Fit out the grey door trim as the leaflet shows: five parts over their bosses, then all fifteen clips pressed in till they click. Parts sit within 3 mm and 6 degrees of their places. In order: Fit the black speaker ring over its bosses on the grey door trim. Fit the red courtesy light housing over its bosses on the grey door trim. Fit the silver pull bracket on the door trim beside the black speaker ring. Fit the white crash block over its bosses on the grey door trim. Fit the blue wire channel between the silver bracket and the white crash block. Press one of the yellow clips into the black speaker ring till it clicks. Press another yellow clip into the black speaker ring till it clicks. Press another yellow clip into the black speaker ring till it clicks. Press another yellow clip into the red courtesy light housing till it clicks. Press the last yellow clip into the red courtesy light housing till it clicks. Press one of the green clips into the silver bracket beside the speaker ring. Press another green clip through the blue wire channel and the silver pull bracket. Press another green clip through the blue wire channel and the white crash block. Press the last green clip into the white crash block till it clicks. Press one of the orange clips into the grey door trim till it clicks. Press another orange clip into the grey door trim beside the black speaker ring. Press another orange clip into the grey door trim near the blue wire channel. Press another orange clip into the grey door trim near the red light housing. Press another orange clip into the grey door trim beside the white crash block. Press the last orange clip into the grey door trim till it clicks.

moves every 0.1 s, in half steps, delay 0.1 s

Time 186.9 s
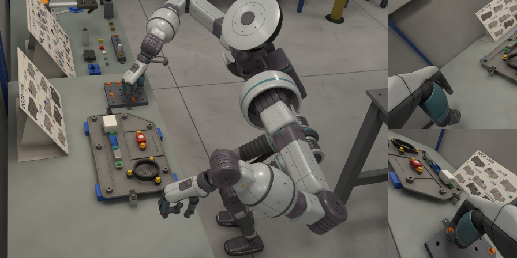C540 R462830689499600500429499430001t522543653i524575655m508554590e514765817 L520794490499600500599501514029t522476653i522407655m509446592e642797507

R500454497m500500496
R500432490m500500496
R499418476m500500496
R498418450e463450460
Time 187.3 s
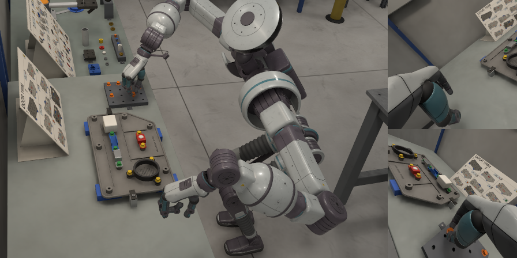C540 R463820688500600500429500430001t522543653i524574655m508554585e514762817 L520794490499600500599501514029t522476653i522407655m509446592e642798507

R496424424m501500496e443444440
R495442405e430446418
R496460394m500500496e425456408
R497480388e425464401
